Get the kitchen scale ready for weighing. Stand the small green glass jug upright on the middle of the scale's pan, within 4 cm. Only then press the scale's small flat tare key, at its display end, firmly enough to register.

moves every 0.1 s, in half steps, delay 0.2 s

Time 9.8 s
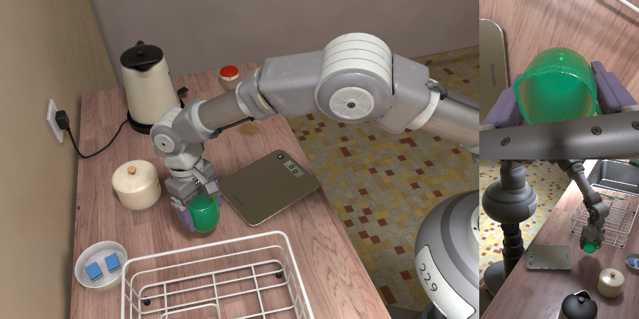C545 R473675381512599488433499425075e536573364

R594498582
R592504580
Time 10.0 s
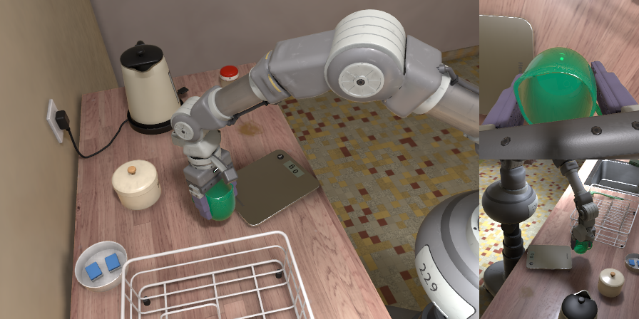C545 R482675389512599488433499425075e539568368

R587514574
R568526558
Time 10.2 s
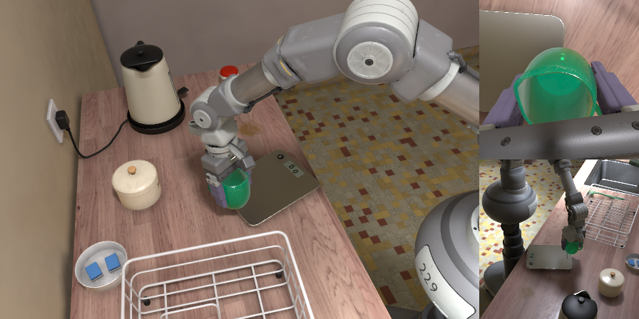C545 R490675396512599488434499425075e543564372

R546534540
R524534522
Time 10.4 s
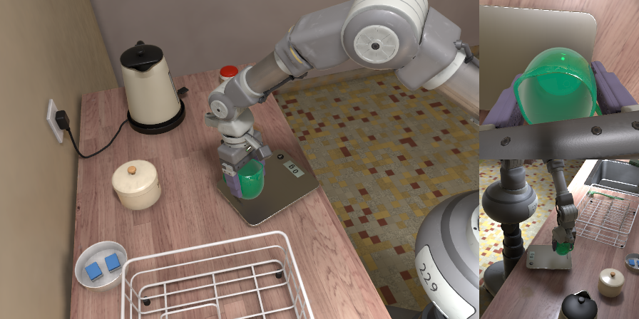C545 R498677403512599488433499425075e545563376

R511526511
R504514502
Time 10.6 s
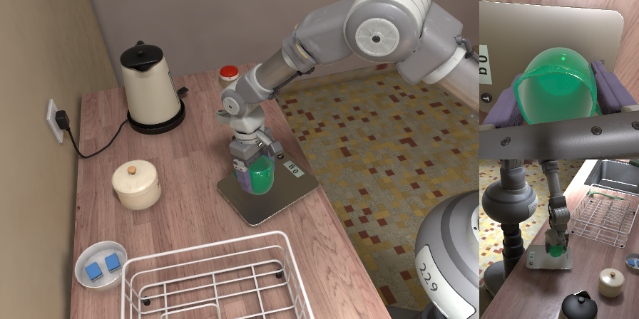C545 R502680406513599488433500425075e545565378

R502504500500500500519
R500500498
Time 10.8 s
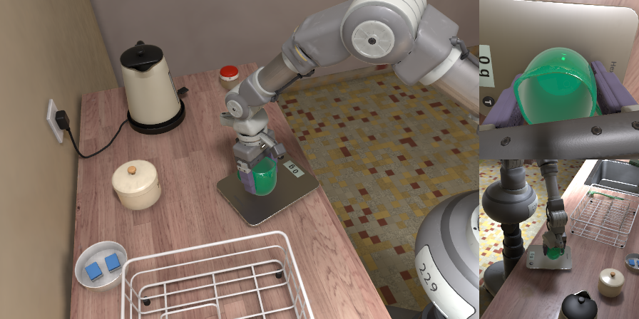C545 R503683407513599488434500425075e544566379

hold
hold
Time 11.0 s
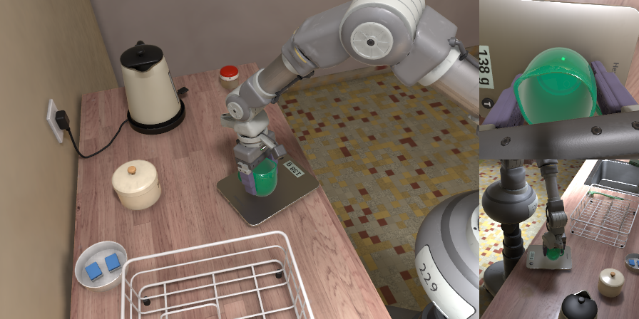C545 R503683407513599488434500425075e544566379

R500500500
hold
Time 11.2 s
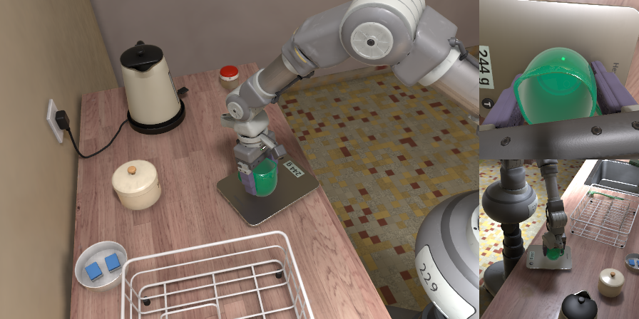C545 R503683407513598488434500425093e544566379

hold
hold
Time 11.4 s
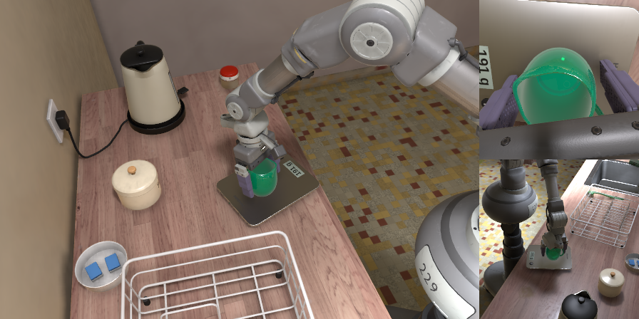C545 R503683407513598488434500425094e544566379

R500486500
R500468500
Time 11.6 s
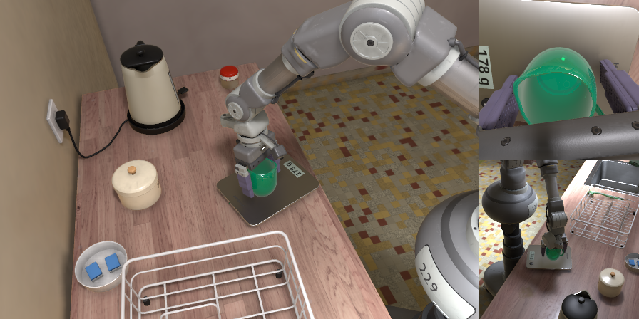C545 R503683407513598488434500425094e544566379

R500440500502500502500
R502420504504500504500
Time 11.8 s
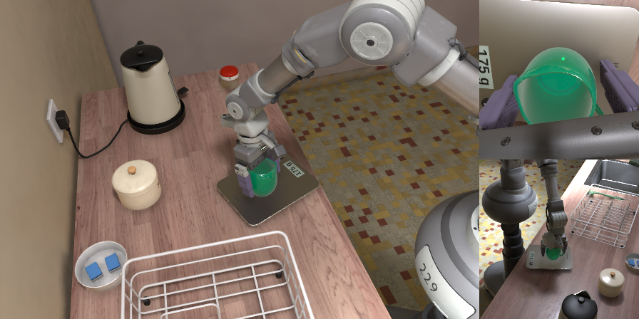C545 R503682407513598488434500425094e545565378

R514408525507500505500
R529414552507500507460
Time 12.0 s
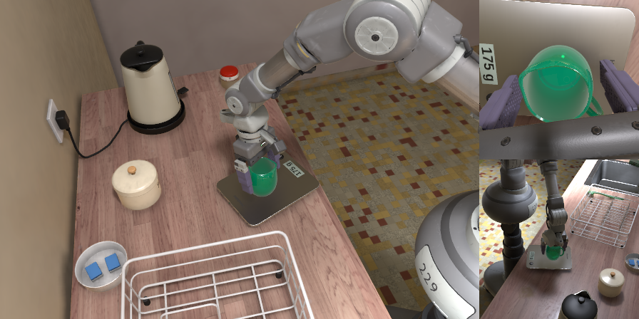C545 R503676407512599489434500425094e548560377

R544444582505500508460
R553480597505500506460
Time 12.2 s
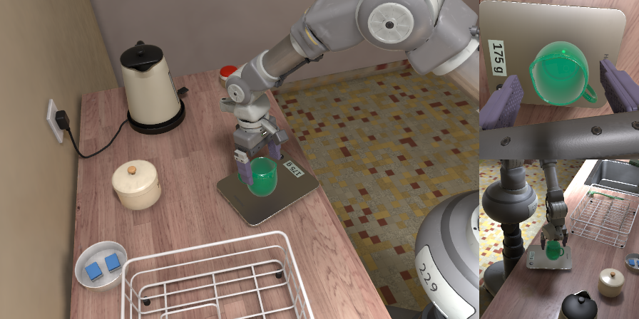C545 R504668410510599492434500425094e552554376

R556520601507500505500
R551550592507500505460
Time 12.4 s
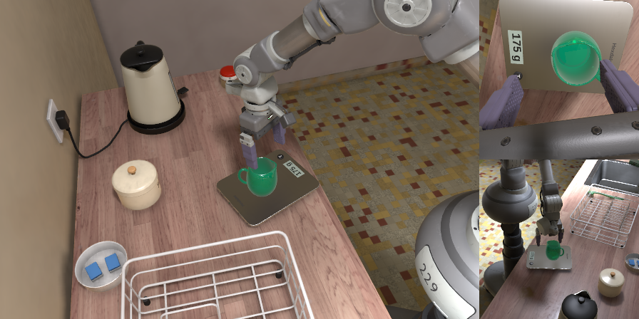C545 R508663418507599493434500425088e555553380

R536574565507500507460
R517584537507500507460
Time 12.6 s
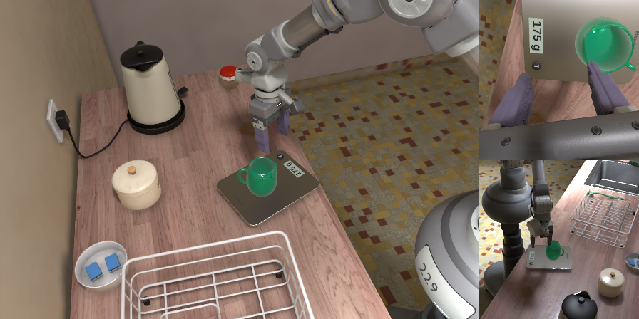C545 R513665427506600495434500425054e557555385

R505572514507500507460
R500552502507500505460
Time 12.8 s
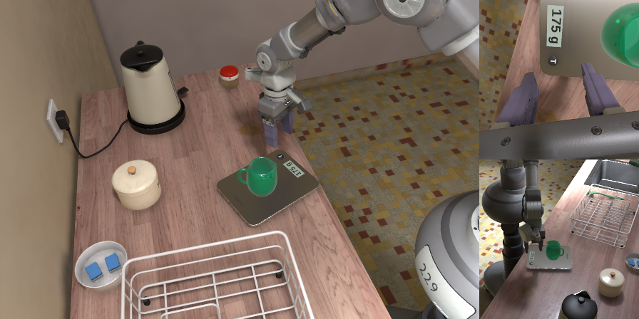C545 R516672433504600496434500425054e556558389

R500526500506500503460
R500512500504500502478
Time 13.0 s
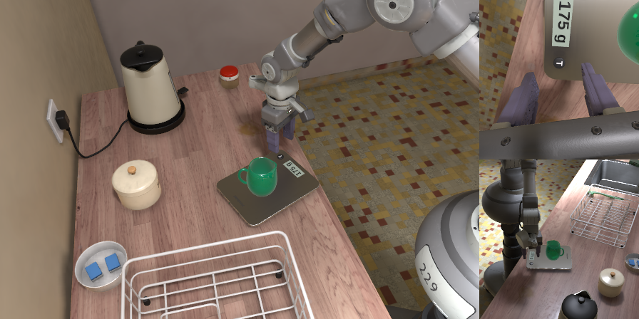C545 R516679434501600498434500425032e555561390

hold
hold
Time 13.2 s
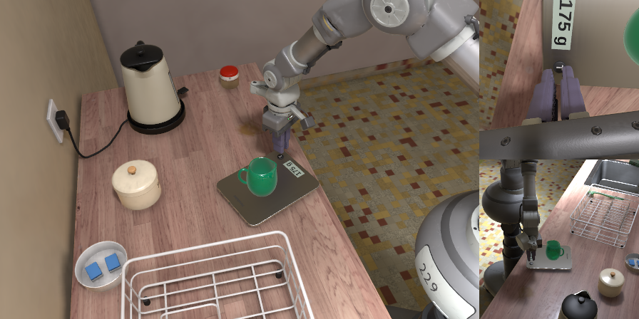C545 R516681434501600500434500425000e554561390

R500498500
hold
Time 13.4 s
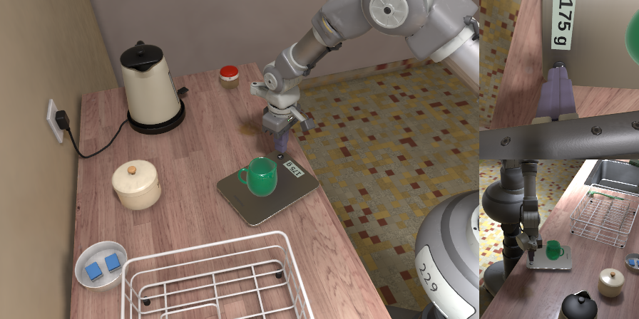C545 R516682434500600500434501425000e554561390

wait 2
R500510500
R500522500
R500532500
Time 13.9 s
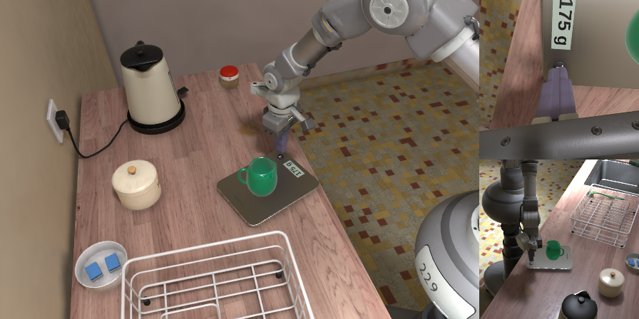C545 R516682434500600500434501425000e554561390

R500534500
R502530500
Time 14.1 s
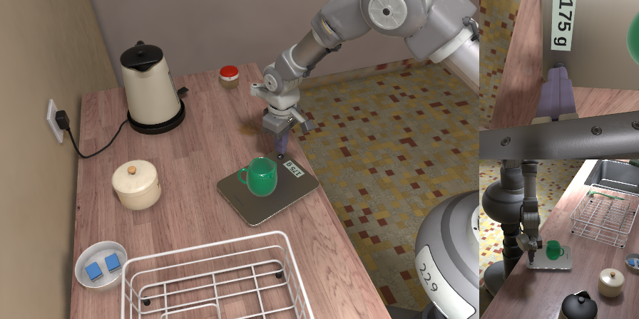C545 R516684434500600500434501425000e553563391

R500524500
R500514500
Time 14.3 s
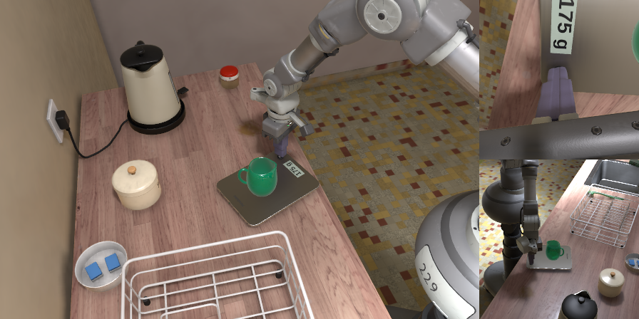C545 R516687434501600500434501425000e553565392

hold
hold
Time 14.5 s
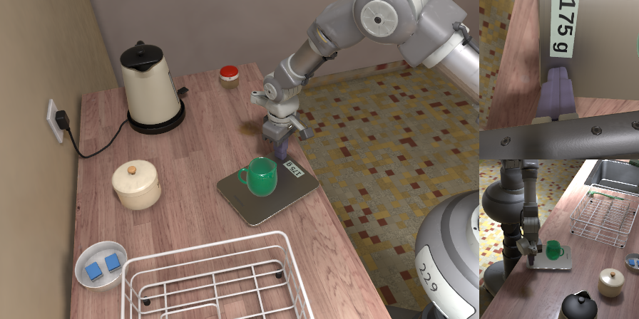C545 R516689434500600500434501425000e552566392

R500496500
R500478500
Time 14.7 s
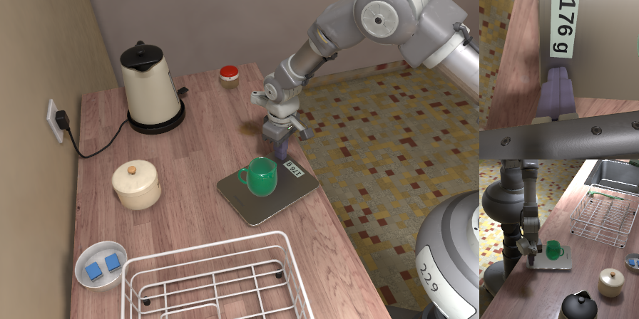C545 R516689434500600500434501425000e552566392

R502448502
R505420506500500502540
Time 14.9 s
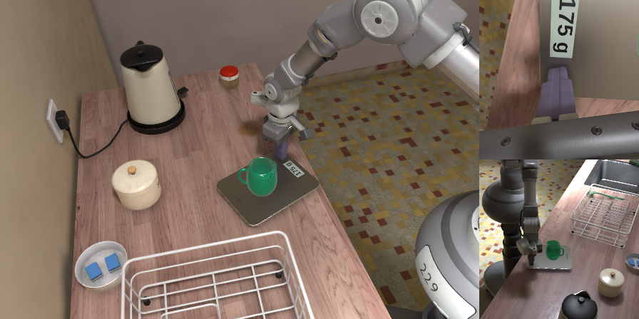C545 R516688434500600500434501425000e553565392

R507400511500500502540
R509394515500500500540
